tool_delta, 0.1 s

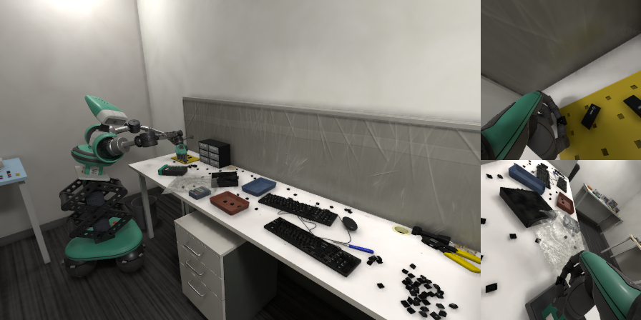R -419 616 1727, 0 100 1, 39 1 -92, 4, tips 18 34 106, 18 60 107, 7 45 65, -10 43 57, -22 41 52. L -531 696 2176, 1 100 0, -56 1 -83, 3, tips 18 -33 106, 18 -60 108, 6 -43 67, -9 -40 60, -21 -39 54. Base. Camera 702, 0 33 95, 100 1 0

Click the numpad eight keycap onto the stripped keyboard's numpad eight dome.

R500500500500500500496t500504499i501497499m500500500r500499500l501500501 L501504481500500504497t500497499i500504499m500499498r499499498l500499499 B500500500
